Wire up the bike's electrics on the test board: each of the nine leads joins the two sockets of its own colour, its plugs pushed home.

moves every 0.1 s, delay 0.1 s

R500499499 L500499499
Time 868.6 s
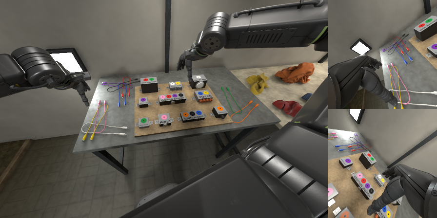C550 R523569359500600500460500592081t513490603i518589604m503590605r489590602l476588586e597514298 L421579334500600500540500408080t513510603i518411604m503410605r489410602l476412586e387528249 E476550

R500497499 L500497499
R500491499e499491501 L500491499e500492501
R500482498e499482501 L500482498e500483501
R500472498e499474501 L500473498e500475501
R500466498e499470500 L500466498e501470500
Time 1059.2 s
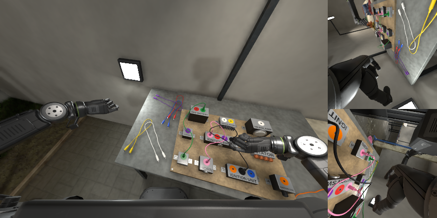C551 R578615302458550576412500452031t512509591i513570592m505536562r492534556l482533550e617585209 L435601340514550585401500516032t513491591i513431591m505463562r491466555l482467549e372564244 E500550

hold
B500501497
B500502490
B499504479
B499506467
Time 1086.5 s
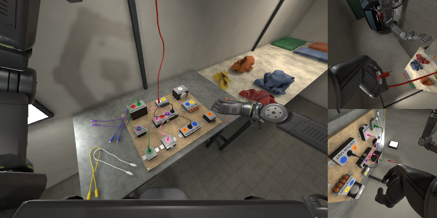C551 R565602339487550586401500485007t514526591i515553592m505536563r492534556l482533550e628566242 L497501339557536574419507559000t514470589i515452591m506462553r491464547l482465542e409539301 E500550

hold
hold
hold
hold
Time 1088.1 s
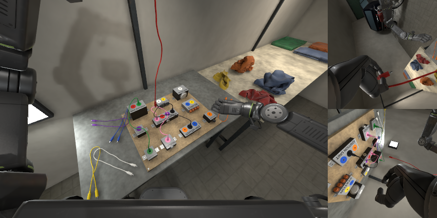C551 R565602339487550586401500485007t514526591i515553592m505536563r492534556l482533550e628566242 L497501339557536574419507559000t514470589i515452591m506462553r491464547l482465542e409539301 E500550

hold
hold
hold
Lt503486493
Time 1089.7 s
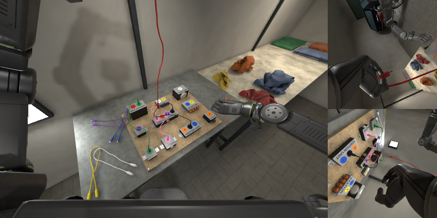C551 R565602339487550586401500485007t514526591i515553592m505536563r492534556l482533550e628566242 L497501339557536574419507559000t515470590i515452591m506462553r491464547l482465542e409539301 E500550

hold
hold
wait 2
R494495498500497500500t500499500
R487491497500494500500
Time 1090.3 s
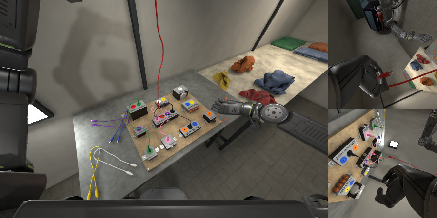C551 R565601339487550586401500485007t514526591i515553592m505536563r492534556l482533550e628566242 L497501339557536574419507559000t515470590i515452591m506462553r491464547l482465542e409539301 E500550

R474487495500490500500
R462486493500487500500
R449486491501484500500
R440487490501483500500
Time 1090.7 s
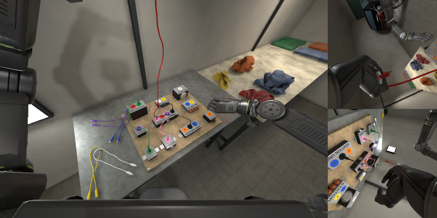C551 R554597338476550583404499472007t514525591i515553592m505536563r492534556l482533550e625573246 L497501339557536574419507559000t515470590i515452591m506462553r491464547l482465542e409539301 E500550

R435490490501482500500
R432492491500482500500
R431496491500483500500
R431499492500483500500
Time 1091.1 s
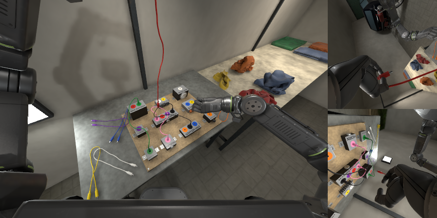C551 R532595335460550577411500454007t514525591i515553592m505536563r492534556l482533550e617586259 L497501338557536574419507559000t515470590i515452591m506462553r491464547l482465542e409539300 E500550

R431503494500482501500
R433506498501482501500
R439508503501483501500
R448509508501486500500
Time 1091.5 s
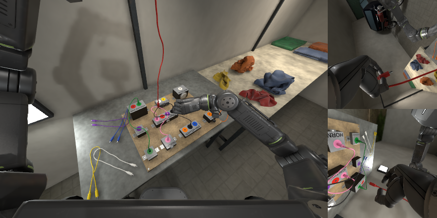C551 R510597334445549568422500437007t514525591i515553592m505536563r492534556l482533550e603595274 L497501338557536574419507559000t515470590i515452591m506462553r491464547l482465542e409539300 E500550

R461507511500490500500
R473504512
R485502508
hold
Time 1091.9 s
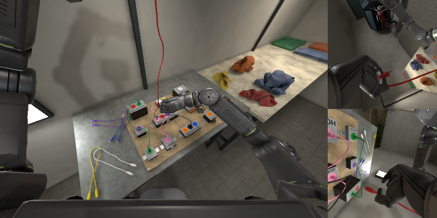C551 R499599338439549562428500430007t514525591i515553592m505536563r492534556l482533550e594598281 L497501338557536574419507559000t515470590i515452591m506462553r491464547l482465542e410539300 E500550

hold
R500499499
hold
hold
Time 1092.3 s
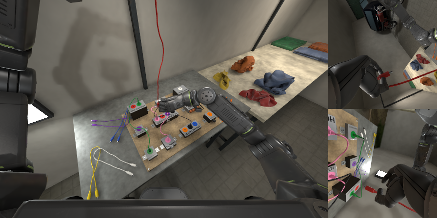C551 R498599338439549562428500430007t514525591i515553592m505536563r492534556l482533550e593598282 L497501338557536574419507559000t515470590i515452591m506462553r491464547l482465542e409539300 E500550

hold
hold
R501500499
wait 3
R499504501
